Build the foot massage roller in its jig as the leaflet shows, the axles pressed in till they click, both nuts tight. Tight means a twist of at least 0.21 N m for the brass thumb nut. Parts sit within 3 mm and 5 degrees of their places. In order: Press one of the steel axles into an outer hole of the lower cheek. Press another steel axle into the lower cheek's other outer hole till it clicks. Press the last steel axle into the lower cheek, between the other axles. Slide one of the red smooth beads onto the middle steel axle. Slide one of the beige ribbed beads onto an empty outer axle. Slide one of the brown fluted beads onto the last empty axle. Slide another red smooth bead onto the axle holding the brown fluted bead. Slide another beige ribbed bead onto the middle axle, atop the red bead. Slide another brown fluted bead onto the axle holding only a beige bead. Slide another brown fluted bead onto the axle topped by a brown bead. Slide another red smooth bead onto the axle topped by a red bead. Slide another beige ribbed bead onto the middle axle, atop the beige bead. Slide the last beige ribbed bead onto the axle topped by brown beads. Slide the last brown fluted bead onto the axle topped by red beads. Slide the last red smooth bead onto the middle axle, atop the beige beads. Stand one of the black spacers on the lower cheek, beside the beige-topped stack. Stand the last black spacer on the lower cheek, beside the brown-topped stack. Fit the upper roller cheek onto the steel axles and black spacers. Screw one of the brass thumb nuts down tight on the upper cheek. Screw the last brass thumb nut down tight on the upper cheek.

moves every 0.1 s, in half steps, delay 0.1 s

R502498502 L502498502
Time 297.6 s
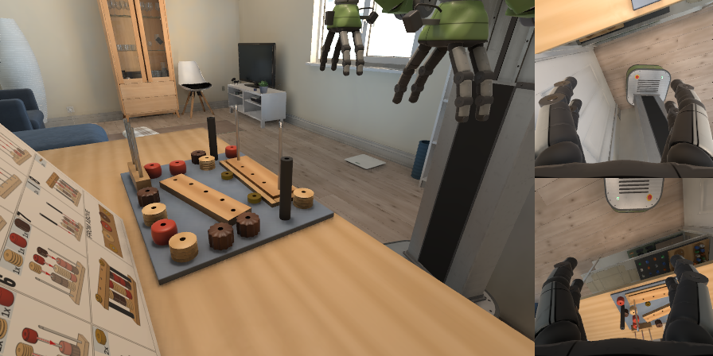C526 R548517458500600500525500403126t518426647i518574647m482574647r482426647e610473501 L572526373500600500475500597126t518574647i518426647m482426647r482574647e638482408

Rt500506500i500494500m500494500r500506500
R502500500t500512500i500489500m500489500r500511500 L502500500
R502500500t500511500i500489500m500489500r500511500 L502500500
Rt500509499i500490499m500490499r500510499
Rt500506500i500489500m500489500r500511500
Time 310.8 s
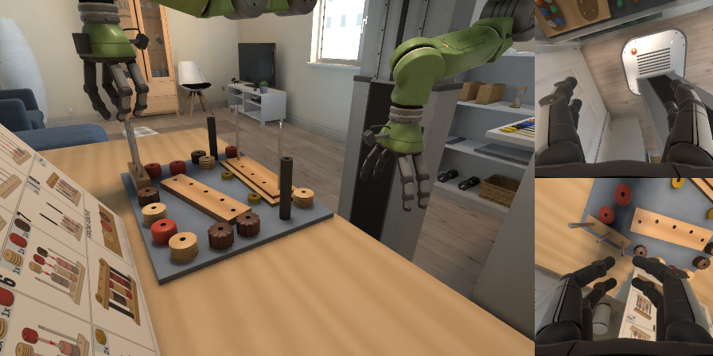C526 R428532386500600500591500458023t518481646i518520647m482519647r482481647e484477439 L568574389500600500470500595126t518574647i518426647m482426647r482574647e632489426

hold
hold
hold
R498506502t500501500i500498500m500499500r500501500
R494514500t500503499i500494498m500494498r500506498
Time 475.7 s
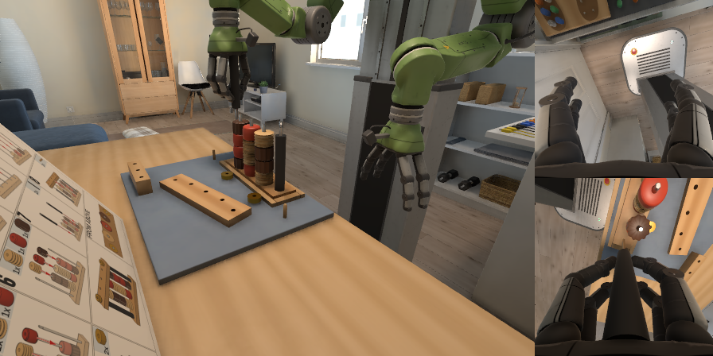C526 R476531430500600500440500420015t519485647i518516647m482506643r482494643e529491481 L568574389500600500470500595126t518574647i518426647m482426647r482574647e633493426

R500510500
R500508500
hold
hold
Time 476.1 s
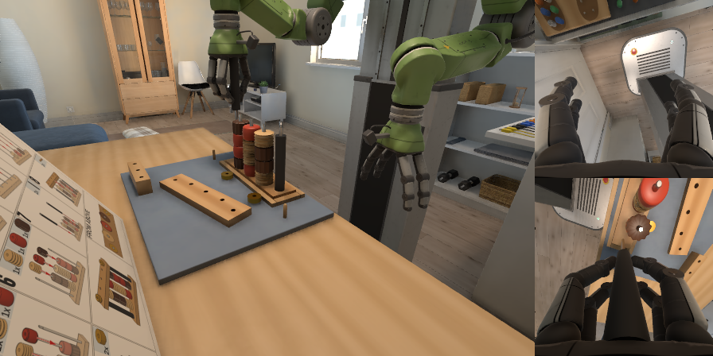C526 R476532430499600499440499420015t519485647i518516647m482506643r482494643e529492481 L568574389500600500470500595126t518574647i518426647m482426647r482574647e632492426

hold
R502508500
R504508498
R500506502
R496508504
R496508500
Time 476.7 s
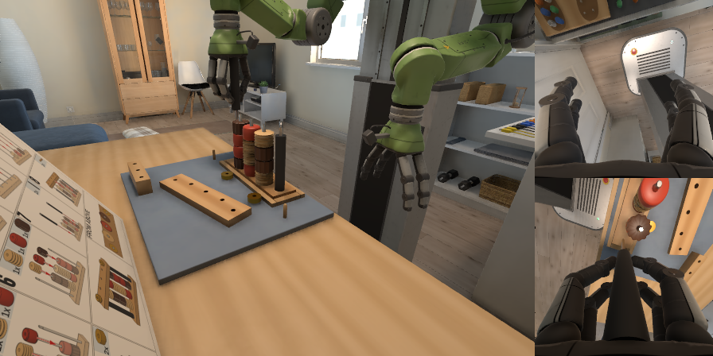C526 R476532431500600499440499420015t519485647i518516647m482506643r482494643e529492481 L568574389500600500470500595126t518574647i518426647m482426647r482574647e632493426

R500506498
R502506502
R504508506
R502508504
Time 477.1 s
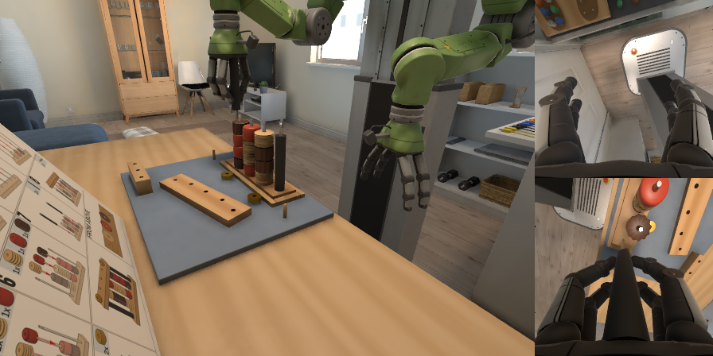C526 R476533431500600499440499420015t519485647i518516647m482506643r482494643e530492482 L568574389500600500470500595126t518574647i518426647m482426647r482574647e632493426

R498502498
Rt500509496i500487495m500497499r500503499
hold
Rt500508496i500488495r500502499
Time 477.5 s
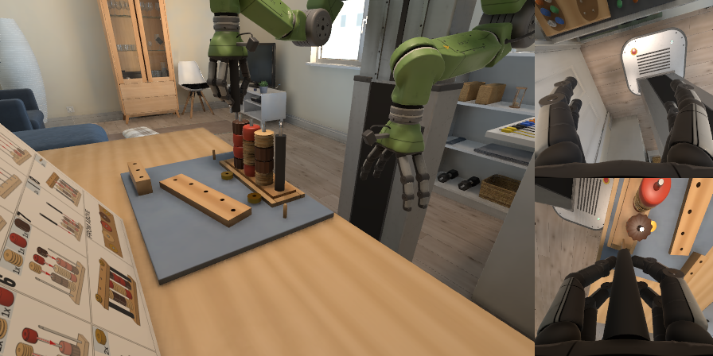C526 R476533431500600500440500420016t519485647i518517647m482507643r482494643e529492481 L568574389500600500470500595126t518574647i518426647m482426647r482574647e632493426

Ri500487495
R500504500t500509496i500486495r500503499
R500524500m500496498r500504498
R500548500t500510496
R500562500
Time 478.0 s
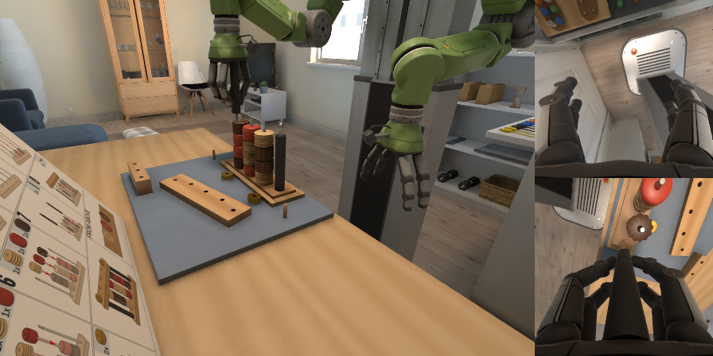C526 R476535431500600500440500420016t519485647i518516647m482506643r482493643e530494482 L568574389500600500470500595126t518574647i518426647m482426647r482574647e632493426

R500566500
R500566500
R500566500
R500554500
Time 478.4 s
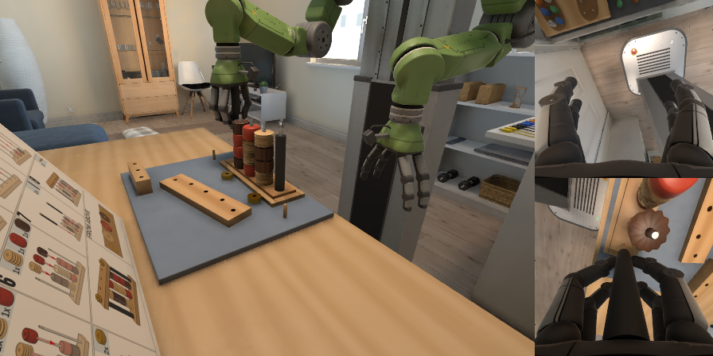C526 R476550431500600500440500420015t519485647i518516647m482506643r482494643e531501483 L568574389500600500470500595126t518574647i518426647m482426647r482574647e633493426

R500538500
R500520500
hold
hold
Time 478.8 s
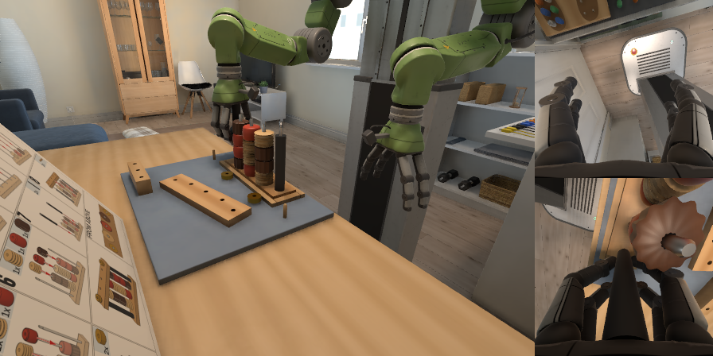C526 R476559431500600500440500420015t519485647i518516647m482506643r482494643e531504483 L568574389500600500470500595126t518574647i518426647m482426647r482574647e632493426

hold
Rt500505498i500493497m500498499r500502499
R500498500t500499500i500499500m500499500r500501500
R500496500i500501500m500501500r500499500
R500492500t500499500i500502500m500502500r500498500
R500466500t500498500i500502500m500503500r500497500
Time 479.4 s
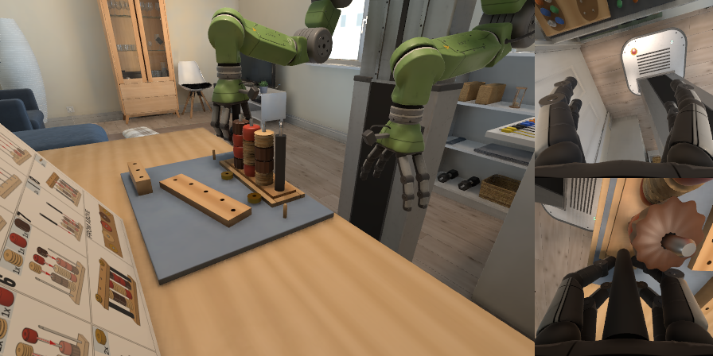C526 R476558431500600500440499420019t519483647i518518647m482507643r482493643e531504483 L568574389500600500470500595126t518574647i518426647m482426647r482574647e632493426

R500436500t500497500i500502500m500503500r500497500
R500414494t500492500i500507500m500512502r500488502e488464490 Le500502500
R496406484t500488500i500512500m500519503r500482503e480454482 Le500502500
R491412462502502498500t500484500i500516500m500523503r500477503
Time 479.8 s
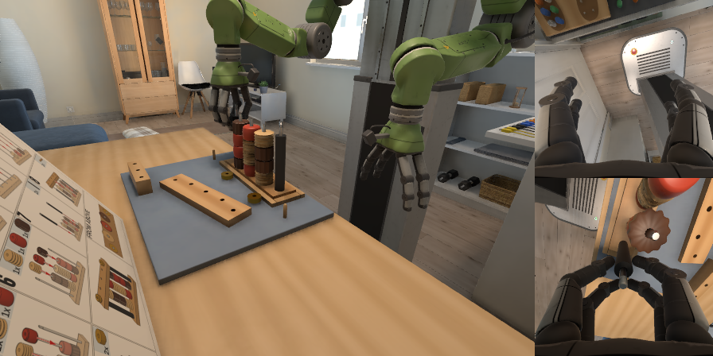C526 R476546430499600499440499420026t519479647i518521647m482512644r482488644e530499482 L568574389500600500470500595126t518574647i518426647m482426647r482574647e633493426

R487426438t500483499i500518499m500522501r500478501
R483456422500504500500t500485499i500516499m500520500r500480500e455464445 Le500500500
R479490416t500491500m500513500r500487500
R481524418500502500500
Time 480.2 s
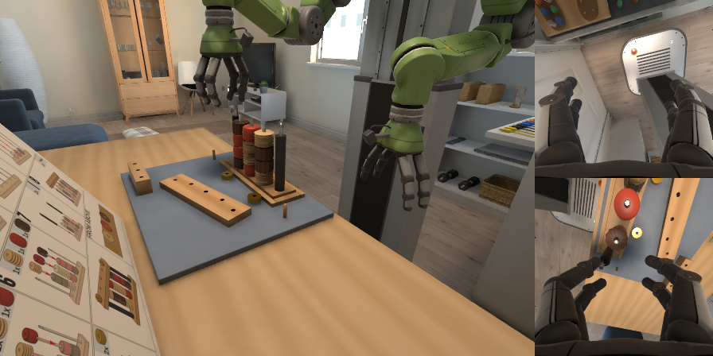C526 R473531418500600500438500421066t519458646i518540647m482539647r482461646e522490473 L568574389500600500470501595126t518574647i518426647m482426647r482574647e633493426

R483550420498504500500
R483566426
R483572430498502500500r500499500
R483574430498502500500
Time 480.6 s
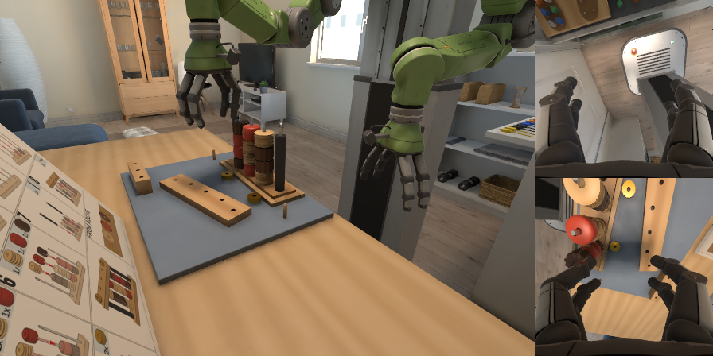C526 R469540400500600501437501423075t519454647i518545646m482545647r482455647e513494460 L568574389500600500470501595126t518574647i518426647m482426647r482574647e633493426

R485572432496502502500
R487566440496502502500
R489558450496502502500
R492546466496502502500
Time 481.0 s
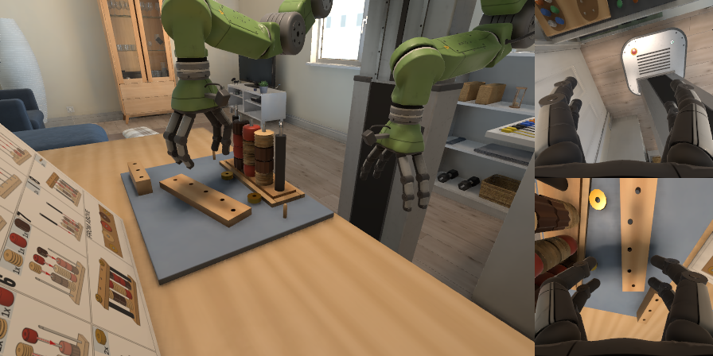C526 R466555385501600502436502424075t519454647i518545646m482546647r482454647e507497448 L568574389500600500470500595126t518574647i518426647m482426647r482574647e633493426

R496536482
R500520494
hold
hold
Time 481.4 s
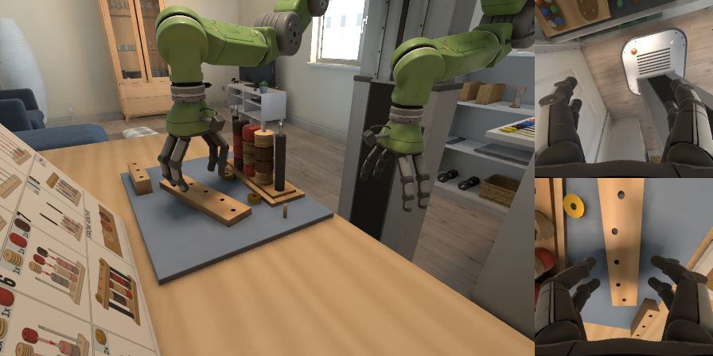C526 R464563380500600501435501424075t519454647i518545646m482546647r482454647e506497444 L568574389500600500470500595126t518574647i518426647m482426647r482574647e633493426

hold
hold
R500520502t500505500i500494500m500494500r500506500
R502540504t500511500i500489500m500489500r500511500
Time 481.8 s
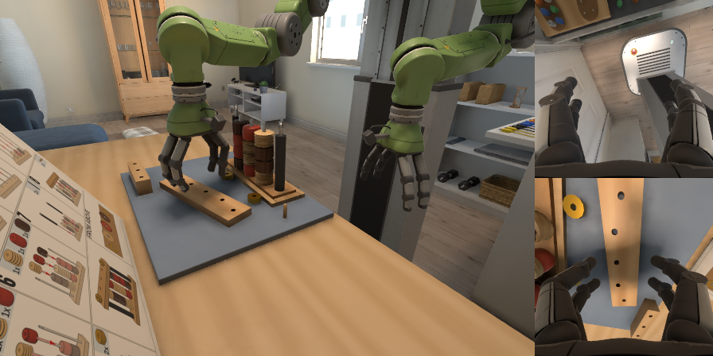C526 R464564380500600500435500424075t519454647i518545646m482545647r482454647e506498445 L568574389500600500470500595126t518574647i518426647m482426647r482574647e633493426

R502546504t500512500i500488500m500488500r500512500
R502542502t500503500i500495500m500495500r500505500
R502528502498502500500t500511498i500483497m500484497r500516497
R502518502t500506499i500495499m500495499r500507499
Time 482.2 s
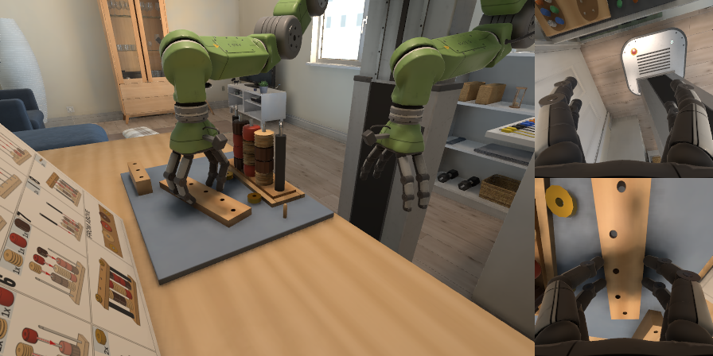C526 R465572380500600500435500424056t519463647i518535646m482535647r482464647e505499444 L568574389500600500470500595126t518574647i518426647m482426647r482574647e633493426

R500510502t500510499i500490499m500490499r500512499
Rt500511498i500489498m500489498r500513498
Rt500512498i500487498m500487498r500515498
Rt500513498i500486498m500485498r500516498
Ri500484497m500484497r500517497
Rt500515497i500483497m500482497r500519497
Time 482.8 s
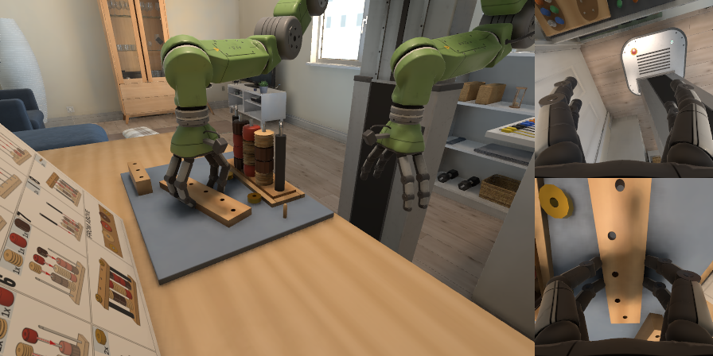C526 R465574380500600500434500425054t519464647i518535646m482535646r482464646e505500444 L568574389500600500470500595126t518574647i518426647m482426647r482574647e633493426

Ri500482497m500481496r500520496
Rt500517497i500480496m500480496r500521496
Rt500517496i500479495m500479495r500523495
Rt500518496i500478495m500477495r500524495
R500502502500498500500t500519495i500476494m500476494r500525494
R502476504500492500500t500520495i500475494m500475494r500527493
R504442506500484500500t500521495i500473493m500473493r500528493
R506410506500470500500t500522495i500472493m500472493r500529493
R510394510500454500500t500523494i500471492m500470492r500530492
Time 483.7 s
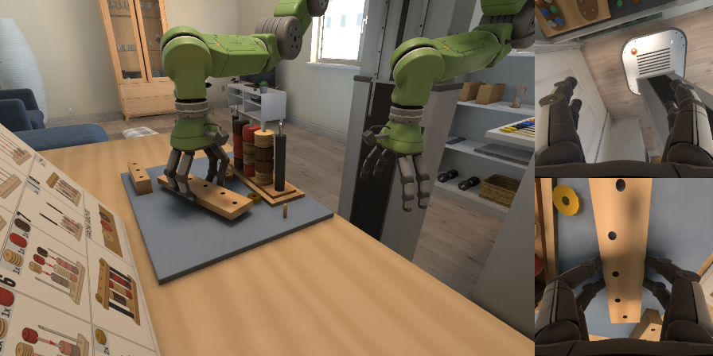C526 R465568380500600500439500421054t519465646i518535646m482535646r482465646e506499446 L568574389500600500470500595126t518574647i518426647m482426647r482574647e633493426

R512388512500446500500t500523494i500469491m500468491r500531491
R514390512502446500500
R512402510502446500500t500522495i500470492m500470492r500529492
R510416510502444500500t500521495i500471492
